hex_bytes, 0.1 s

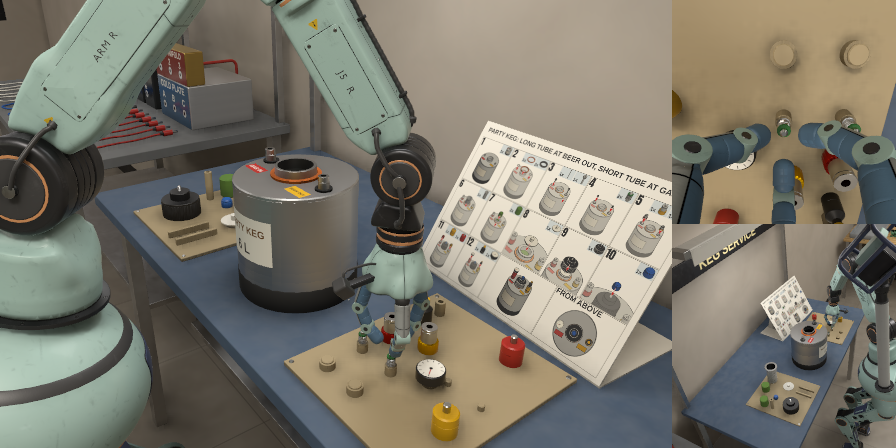R 82 493 660, 0 100 1, -11 -1 99, 26, tips 0 -21 146, 18 11 147, -18 10 147. Base. Camera 556, 0 43 90, 100 -1 0

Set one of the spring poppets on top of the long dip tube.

8007FF834800800800D3880080080080D80080D80080080D800800800
